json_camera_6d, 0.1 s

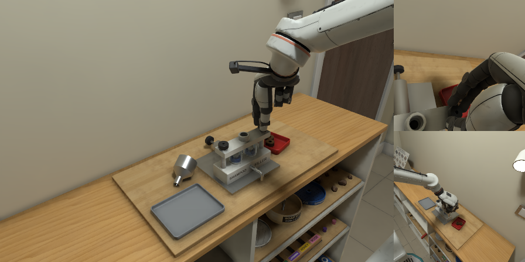R 184 -24 847, 3 85 52, 6 -52 85, 16, tips 22 47 177, 35 83 178, 9 86 178, -15 61 79, -31 60 72. Base. Camera 577, -4 -85 -52
{"arm": {"position": [0.184, -0.024, 0.847], "rotation": [-0.997, -0.006, 0.071, 0.064, -0.519, 0.852], "gripper": 0.016, "thumb": [0.022, 0.047, 0.177], "index": [0.035, 0.083, 0.178], "middle": [0.009, 0.086, 0.178], "ring": [-0.015, 0.061, 0.079], "little": [-0.031, 0.060, 0.072]}, "base": [0.000, 0.000, 0.000]}

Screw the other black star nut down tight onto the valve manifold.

{"arm": {"position": [0.186, -0.024, 0.847], "rotation": [-0.915, -0.177, 0.362, 0.401, -0.493, 0.772], "gripper": 0.002, "thumb": [0.023, 0.064, 0.172], "index": [0.032, 0.072, 0.175], "middle": [0.008, 0.077, 0.174], "ring": [-0.015, 0.062, 0.079], "little": [-0.031, 0.059, 0.072]}, "base": [0.000, 0.000, 0.000]}
